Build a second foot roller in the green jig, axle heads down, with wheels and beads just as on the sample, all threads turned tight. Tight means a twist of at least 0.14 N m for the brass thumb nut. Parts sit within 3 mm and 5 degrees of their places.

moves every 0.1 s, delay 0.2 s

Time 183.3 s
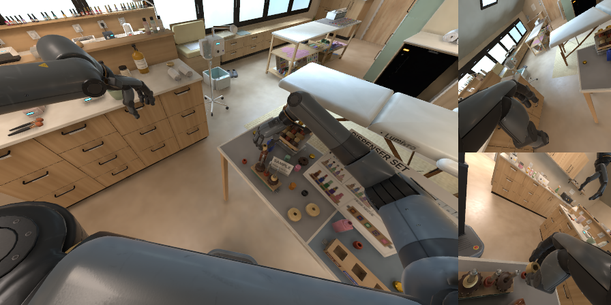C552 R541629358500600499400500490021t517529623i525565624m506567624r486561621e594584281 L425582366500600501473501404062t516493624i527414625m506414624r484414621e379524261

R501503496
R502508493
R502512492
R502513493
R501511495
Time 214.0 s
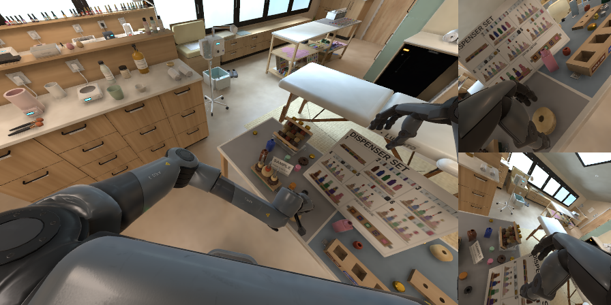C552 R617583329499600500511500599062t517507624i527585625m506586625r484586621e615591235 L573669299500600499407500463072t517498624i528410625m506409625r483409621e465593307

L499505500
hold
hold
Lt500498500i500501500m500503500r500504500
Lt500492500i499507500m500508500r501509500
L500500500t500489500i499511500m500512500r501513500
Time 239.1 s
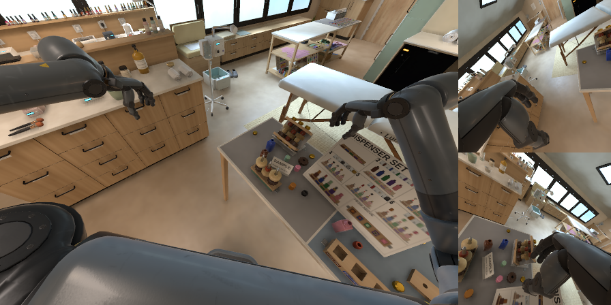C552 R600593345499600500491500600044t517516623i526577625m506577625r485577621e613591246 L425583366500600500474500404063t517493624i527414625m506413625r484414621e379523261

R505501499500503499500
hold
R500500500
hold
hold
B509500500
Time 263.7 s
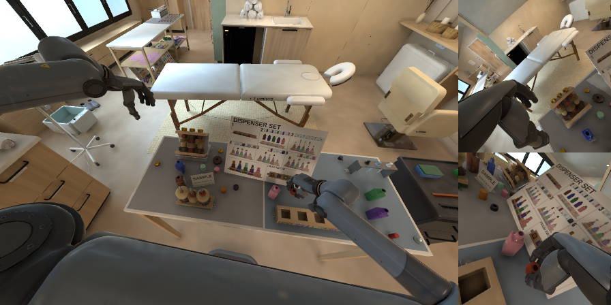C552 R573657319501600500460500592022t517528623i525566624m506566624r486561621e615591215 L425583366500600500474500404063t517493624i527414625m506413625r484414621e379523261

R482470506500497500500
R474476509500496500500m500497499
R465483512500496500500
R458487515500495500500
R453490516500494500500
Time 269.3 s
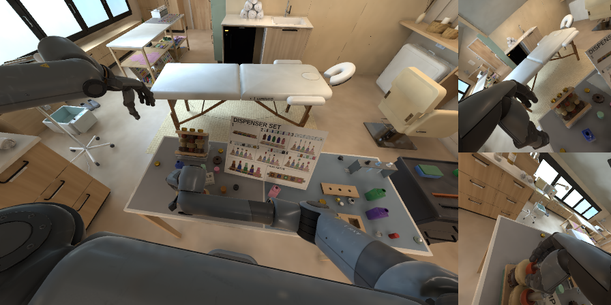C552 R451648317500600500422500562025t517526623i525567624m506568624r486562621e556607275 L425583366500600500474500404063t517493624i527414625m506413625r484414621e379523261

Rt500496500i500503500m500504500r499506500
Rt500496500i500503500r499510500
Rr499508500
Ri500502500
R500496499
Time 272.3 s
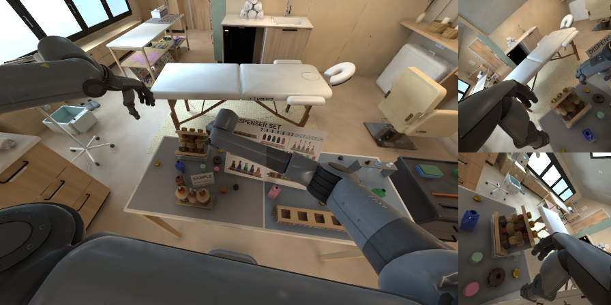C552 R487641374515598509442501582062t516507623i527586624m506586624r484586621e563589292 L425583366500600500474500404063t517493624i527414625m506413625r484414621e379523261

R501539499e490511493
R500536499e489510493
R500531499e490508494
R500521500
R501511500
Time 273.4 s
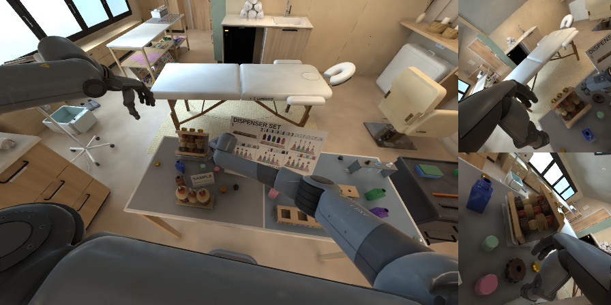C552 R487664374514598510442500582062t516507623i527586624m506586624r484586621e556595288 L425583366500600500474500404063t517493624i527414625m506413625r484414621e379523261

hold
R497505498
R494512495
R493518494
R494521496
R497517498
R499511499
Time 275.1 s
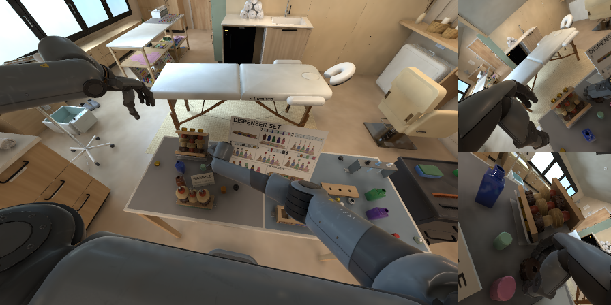C552 R485674372514598510442500582048t517515624i526579625m506580625r485575621e549597285 L425583366500600500474500404063t517493624i527414625m506413625r484414621e379523261

Rt501513498i499491499m500494499r500498500
Rm500493499r500497500
hold
hold
R500494500
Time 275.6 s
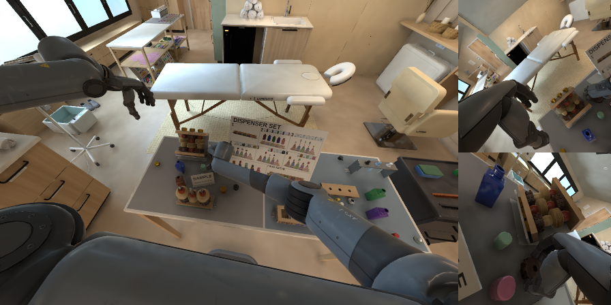C552 R485674372514598510442500582046t516517623i526578625m506580625r485573621e549597285 L425583366500600500474500404063t517493624i527414625m506413625r484414621e379523261

R500486500
R500474500
R500464499
R501459500e518490509
R500457500e516488510
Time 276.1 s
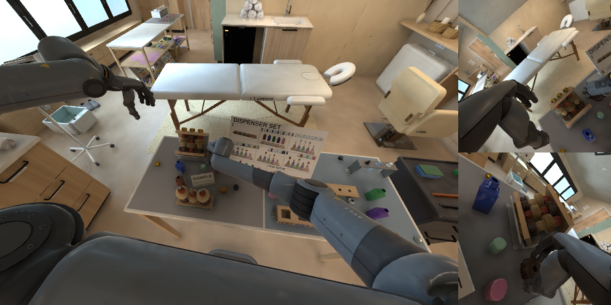C552 R484661372514598510442500582046t516517623i526578625m506580625r485573621e555596287 L425583366500600500474500404063t517493624i527414625m506413625r484414621e379523261

R500456500e513487509
R500456500
R499455500
R499456499
R499460495500501500500
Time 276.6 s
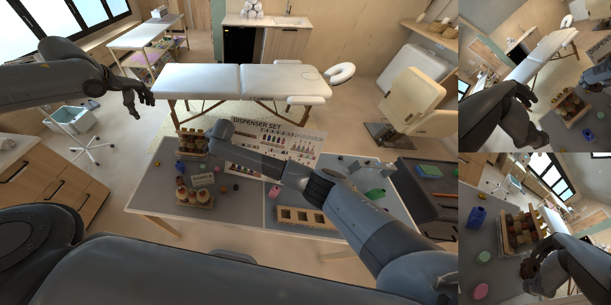C552 R484639372514598510442500582046t516517623i526578625m506580625r485573621e562589291 L425583366500600500474500404063t517493624i527414625m506413625r484414621e379523261

R497466490500502500500
R494473482499503500500
R491481473499503500500
R488489463500504500500e502505497
R487495456500506499500
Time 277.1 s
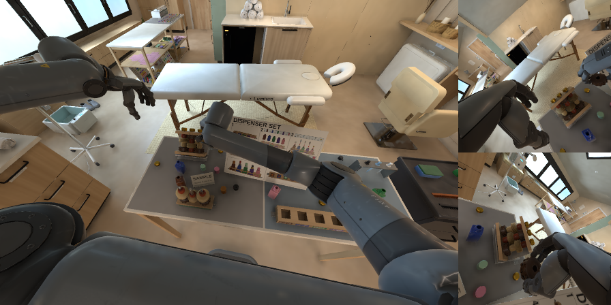C552 R481622362514599509446500584046t516517623i526578625m506580625r485573621e564587292 L425583366500600500474500404063t517493624i527414625m506413625r484414621e379523261

R485499452500506499500
R484502449499506500500
R484503448499506500500
R483503448500507499500e486512492
R483504448500507499500e484511493
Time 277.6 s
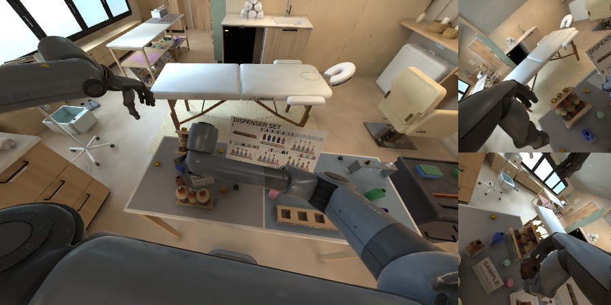C552 R473621339515599508455500589046t516517623i526578625m506580625r485573621e562594288 L425583366500600500474500404063t517493624i527414625m506413625r484414621e379523261

R484505451499506500500e483511491
R489512466499504500500
R495517484
R499513495
R500505499
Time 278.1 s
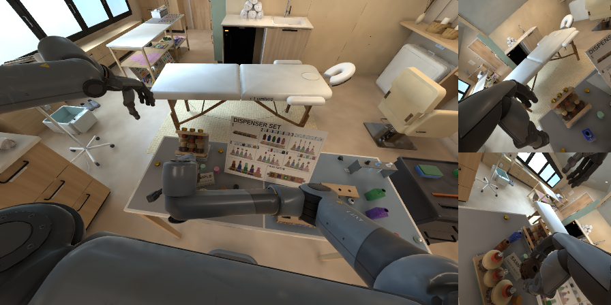C552 R467626318516598507464500593046t516517623i526578625m506580625r485573621e556600284 L425583366500600500474500404063t517493624i527414625m506413625r484414621e380523262

hold
hold
hold
hold
hold
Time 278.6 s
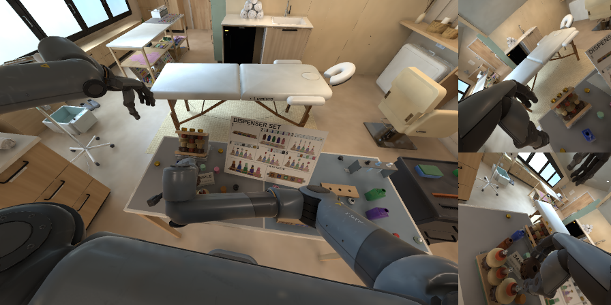C552 R466628318516599506463500593046t516517623i526578625m506580625r485573621e556600283 L425583366500600500474500404063t517493624i527414625m506413625r484414621e379523261

hold
R498502499
R495505497
R491510495
R488513493
R491513495
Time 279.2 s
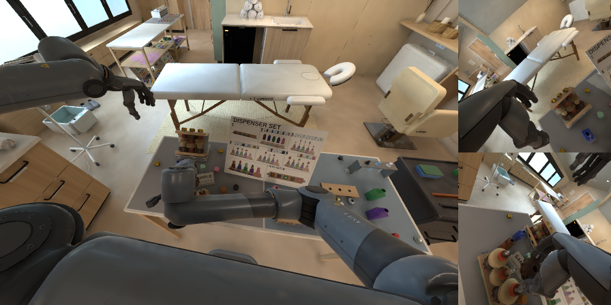C552 R464630316516599506463500593046t516517623i526578625m506580625r485573621e554600283 L425583366500600500474500404063t517493624i527414625m506413625r484414621e379523261

R496512497
R499510499
R500509500
R500509500
R500510499
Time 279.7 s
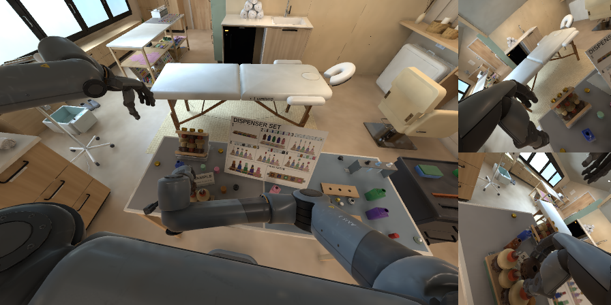C552 R461637315516598506463500593046t516517623i526578625m506580625r485573621e552602281 L425583366500600500474500404063t517493624i527414625m506413625r484414621e379523261

R500517500
R500524500e503502498
R501521500
R501513500
R500506500
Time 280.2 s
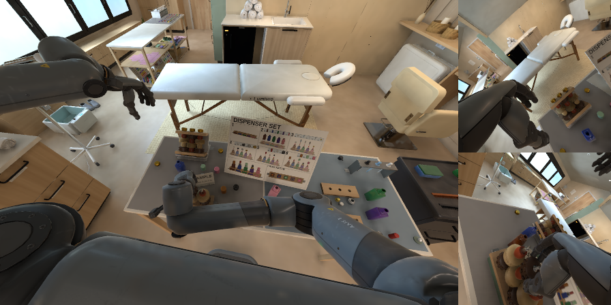C552 R461647315516598506463500593046t516517623i526578625m506580625r485573621e553603280 L425583366500600500474500404063t517493624i527414625m506413625r484414621e379523261

R500501500
hold
hold
Rt501509499i500494499m500496499
Rt500503500i500498500m500499500
Rt500499500i500501500m500501500r500501500
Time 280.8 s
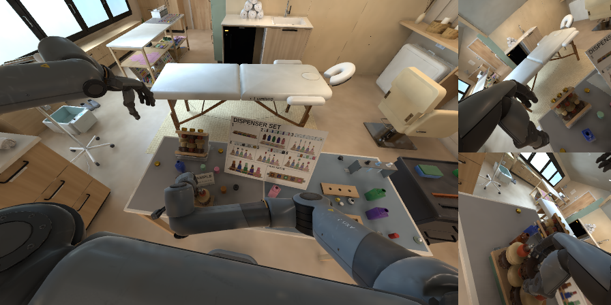C552 R461647315516599506463500593047t516515624i526578625m506580625r485573621e553603279 L425583366500600500474500404063t517493624i527414625m506413625r484414621e379523261

Rt500499500i500502500r500502500
Rt500499500i500502500m500502500r500503500
Rt500498500i500502500m500503500r500503500
Rt500493500i500505500m500506500r499507500
Rt501493500i501505500r499511500
Rm500502500
Ri500502500
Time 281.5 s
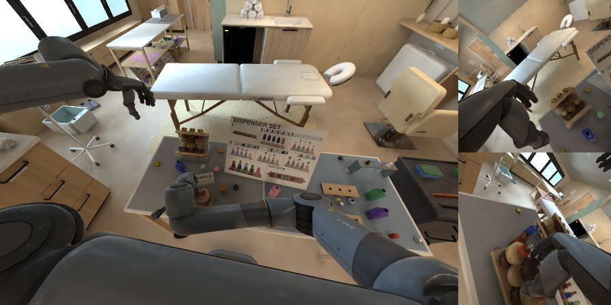C552 R461647315516599506463500593060t516509624i527585625m506587625r484583621e553603279 L425583366500600500474500404063t517493624i527414625m506413625r484414621e379523261

R500499500
R500493500
R500484500
R500471500
R504463500t500498500i500503500m500503500r500503500
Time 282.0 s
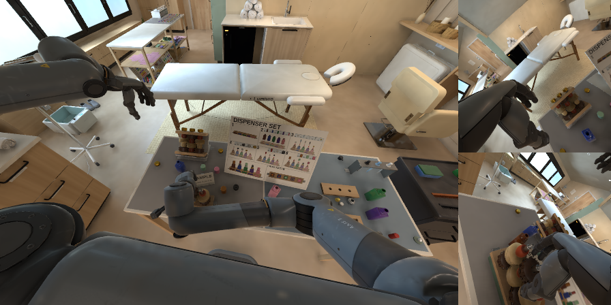C552 R461644315516599506463500593062t517507624i527586625m506586625r484586621e553603280 L425583366500600500474500404063t517493624i527414625m506413625r484414621e379523261

R519470504500501500500t500493500i501507500m500507500r499507500
R537482508499503501500e532498501
R549491511499504502500e544499496
R554495512499504502500e548500491
R554496511499503502500e548499487
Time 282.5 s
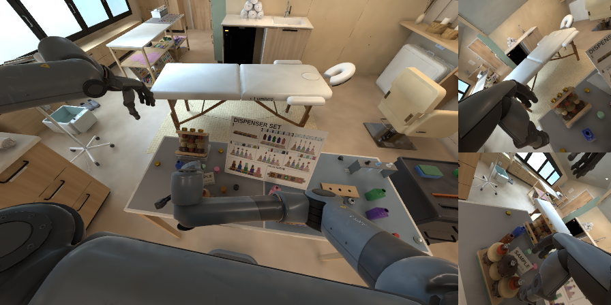C552 R478631319514599505467500594075t517501624i528592625m506593625r483593621e565602280 L425583366501600500474500404063t517493624i527414625m506413625r484414621e380523261

R553496511499503502500e547496484
R552496511499504501500e545493481
R553496512499504501500e543491478
R554496512499504502500e543488476
R554496512500504502500
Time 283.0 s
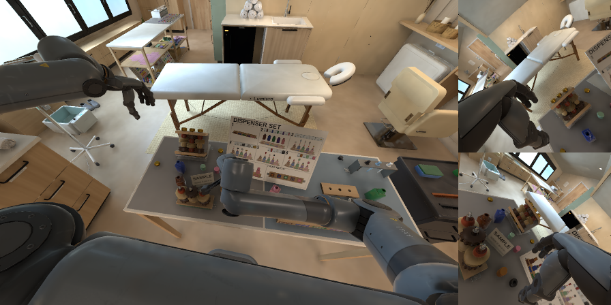C552 R505629324510599503473500596076t517500624i528592625m506593625r483593621e591599270 L425583366500600500474500404063t517493624i527414625m506413625r484414621e380523261

R553496511500504502500
R553496511499504502500
R553496511499504501500
R553496512500504501500e530475472
R553496511500504502500e527472472
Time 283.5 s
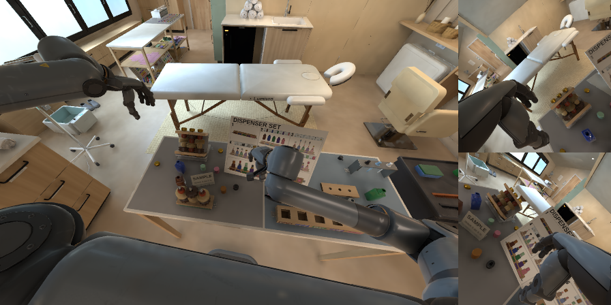C552 R535626330507600501480500598076t517500624i528592625m506593625r483593621e611589254 L425583366500600500474500404063t517493624i527414625m506413625r484414621e379523261

R554496509500504502500e524471471
R554496507500504502500
R554495505499504502500
R554495504499504502500
R553495502500504502500
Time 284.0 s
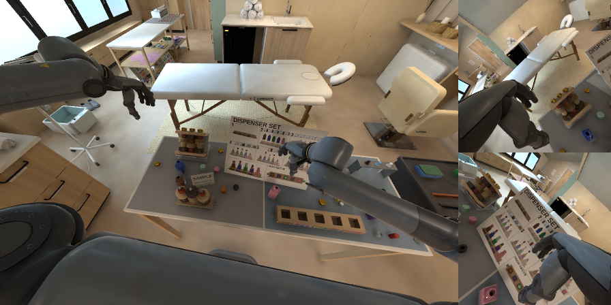C552 R564624334503600500487500599076t517500624i528592625m506593625r483593621e623573239 L425583366500600500474500404063t517493624i527414625m506413625r484414621e379523261

R553495500500504503500
R554495498500505503500
R554495496500505502500
R554495495500505502500e501457484
R554495494500505503500
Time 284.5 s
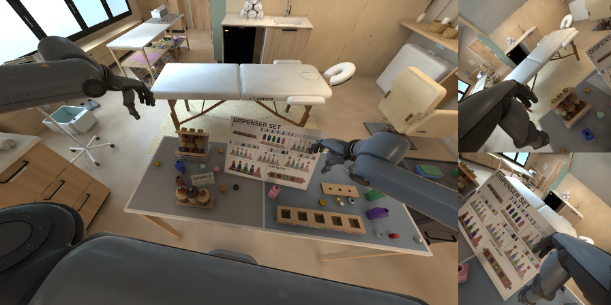C552 R593621333498600500495500600076t517500624i528592625m506593625r483593621e627554226 L425583366500600500474500404063t517493624i527414625m506413625r484414621e379523261

R554495493500504503500
R554495493500504502500
R555494494500505502500
R555495493500505503500
R554495493500505503500
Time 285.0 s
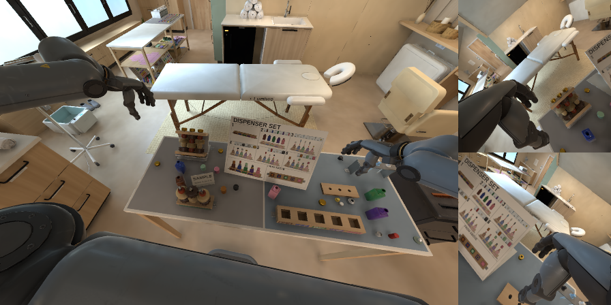C552 R623618329492600501503499600076t517500624i528592625m506593625r483593621e626535222 L425583366500600500474500404063t517493624i527414625m506413625r484414621e379523261

R551497493499505502500
R546501494499504502500
R538508495500503502500
R530515496500503501500
R521523496
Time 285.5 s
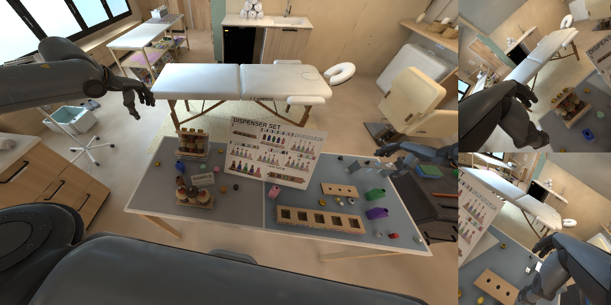C552 R649618325487599502511499599076t517500624i528592625m506593625r483593621e626538222 L425583366500600500474500404063t517493624i527414625m506413625r484414621e379523261

R513530498500501500500
R505536499
R501538500
R500539500
R500539500
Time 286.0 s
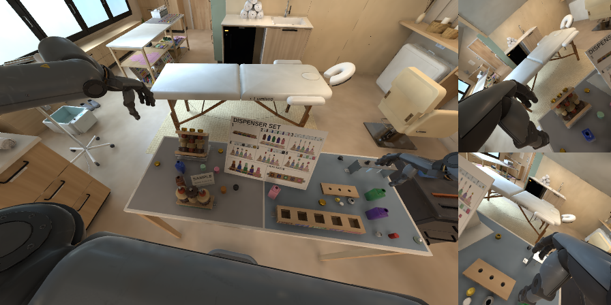C552 R656635324486599502513500599076t517500624i528592625m506593625r483593621e627553224 L425583366500600500474500404063t517493624i527414625m506413625r484414621e379523261

R500541499
R500540500
R500537500e496524511
R500534500
R500526499
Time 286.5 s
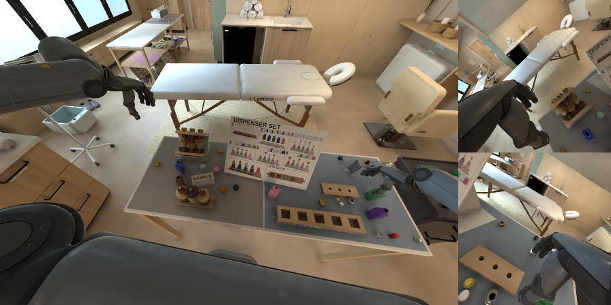C552 R656657324486599502513500599076t517500624i528592625m506593625r483593621e625568229 L425583366500600500474500404063t517493624i527414625m506413625r484414621e379523261

R500516499
R500507500
hold
hold
hold
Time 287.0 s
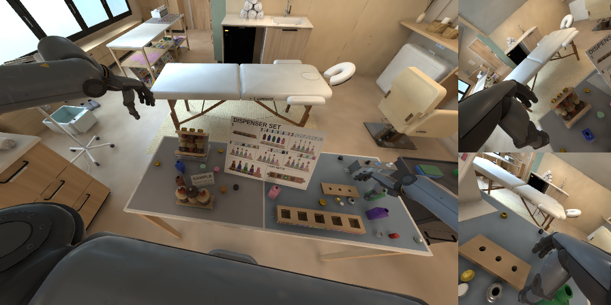C552 R656665324487599502513499599076t517500624i528592625m506593625r483593621e624574231 L425583366500600500474500404063t517493624i527414625m506413625r484414621e379523261

hold
hold
R500500499
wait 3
R497505501
R493512501
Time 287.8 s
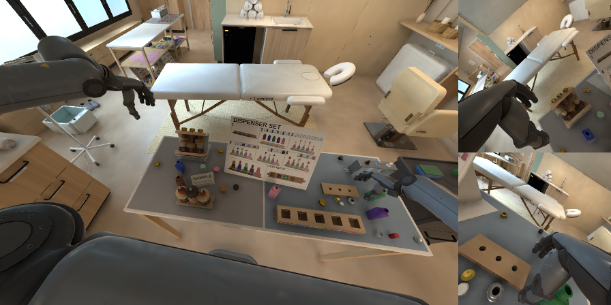C552 R656665324487599502513499599076t517500624i528592625m506593625r483593621e624574231 L425583366500600500474500404063t517493624i527414625m506413625r484414621e379523261

R492518501
R493520501
R496516500
R499511500
R500505500
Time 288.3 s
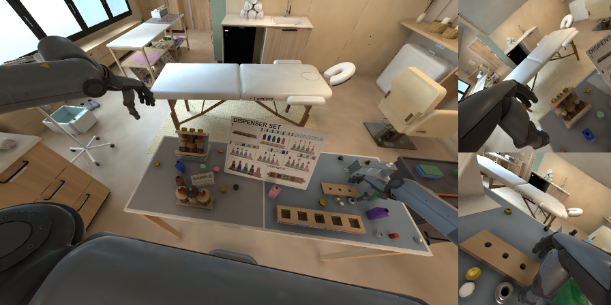C552 R653674324487599502513500599076t517500624i528592625m506593625r483593621e622579233 L425583366500600500474500404063t517493624i527414625m506413625r484414621e379523261

hold
hold
Rt500503500i500497500m500497500r500498500
Rt500508500i499491500m500492500r501493500
Rt500512500i499488500m500488500r501489500
Rt500512500i499488500m500488500r501489500
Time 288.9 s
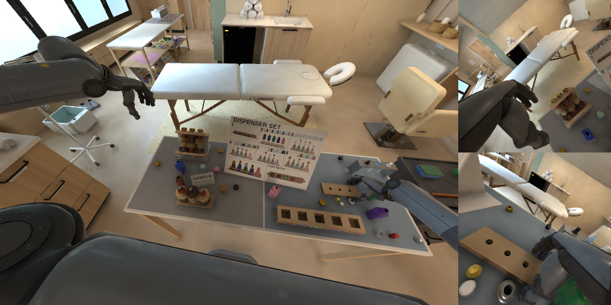C552 R653675324487599502513500599070t517503624i527589625m506590625r483591621e621580233 L425583366500600500474500404063t517493624i527414625m506413625r484414621e379523261

Rt500511500i500495500m500495500r501489500
Rt500499500i500499500m500500499r500495500
Rt501511499i500494499m500497499r500496500
Rt502524496i499486498m500493498
Rt502533493i499481497m500490498
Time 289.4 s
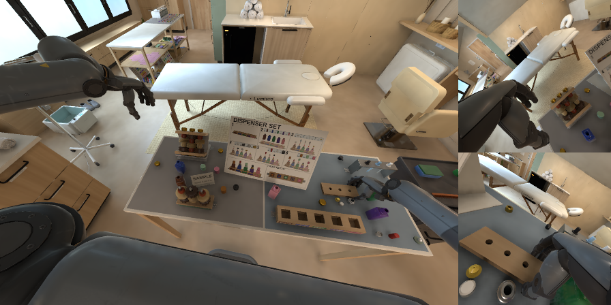C552 R653675324487599502513500599055t517510624i527581625m506582624r485578621e621580233 L425583366500600500474500404063t517493624i527414625m506413625r484414621e379523261

hold
Rt503533493i498479497m500487498r500497500
Rt504532493
hold
R500499500
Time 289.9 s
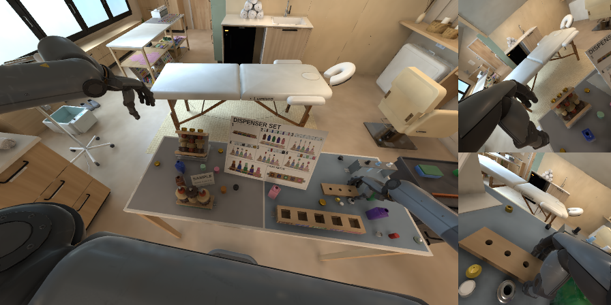C552 R653675324487599502513500599052t515513623i527581625m506581625r485574621e621580233 L425583366500600500474500404063t517493624i527414625m506413625r484414621e379523261

R500494500t504531494i498480497m500488498
R500486500
R500475500t505529494i498481497
R499465499i499482497m500489498
R499459499t504528495e510467490
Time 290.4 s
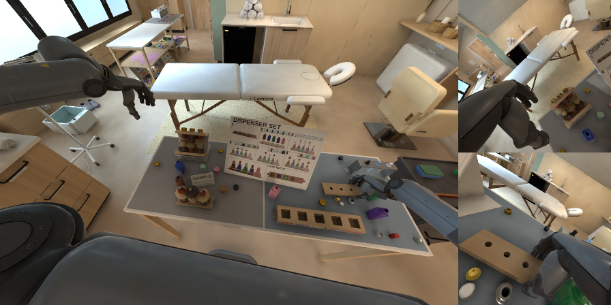C552 R653667324487599502513499599052t516512624i527580625m506581625r485574621e623576231 L425583366500600500474500404063t517493624i527414625m506413625r484414621e379523261

R499457500t503527495i499483497m500490498
R495459502
R488464502
R480469504
R473474505
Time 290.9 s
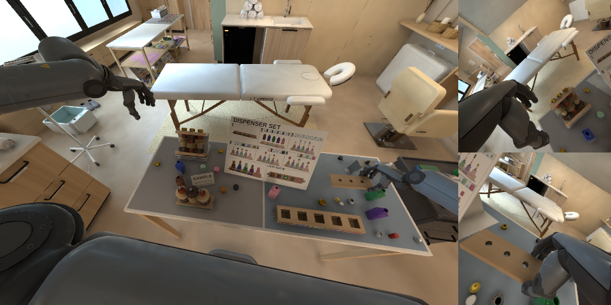C552 R649646325488599502513499599052t516512624i527580625m506581624r485574621e627558226 L425583366500600500474500404063t517493624i527414625m506413625r484414621e379523261

R464480506
R456485507
R451489508
R449491509
R448491509
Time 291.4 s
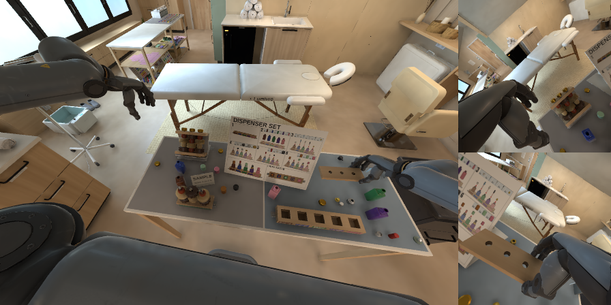C552 R630637329488599502513499599052t516512624i527580625m506581624r485574621e627550223 L425583366500600500474500404063t517493624i527414625m506413625r484414621e379523261

R448491509500500501500
R448491509
R448491508500500501500
R449490507
R448491505500500501500
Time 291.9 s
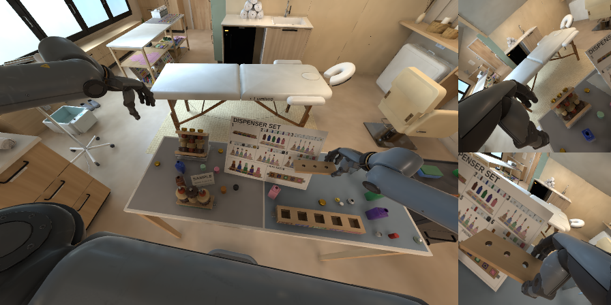C552 R601632334487599502513500599052t516512624i527580625m506581624r485574621e627559225 L425583366500600500474500404063t517493624i527414625m506413625r484414621e379523261

R448492503
R448492501e494524518
R449492499e493522519
R448492497
R448492495
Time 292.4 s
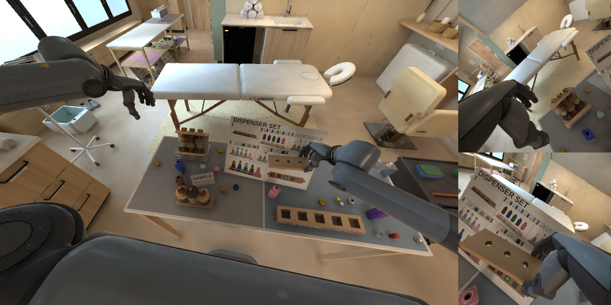C552 R570627336487599502514500599052t516512624i527580625m506581624r485574621e624573234 L425583366500600500474500404063t517493624i527414625m506413625r484414621e379523261

R448492493
R448492492
R448493490
R449493489e477521530
R449493489e474518532
